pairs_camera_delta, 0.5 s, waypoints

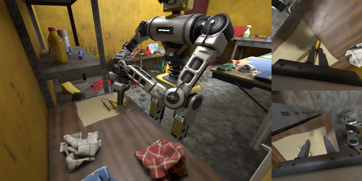R -143 -8 910, -15 92 36, 91 -1 42, 45. L -87 65 716, -17 92 35, -37 27 -89, 13. Base. Camera 1269, -2 -89 -46

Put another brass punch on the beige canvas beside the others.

R: position x=+0 y=+0 z=+0 | L: position x=-10 y=-16 z=+37 rotation rx=-3.2 ry=+19.1 rz=+6.6 grip=-13 | base forward=+0 left=+0 turn_left=+0.0
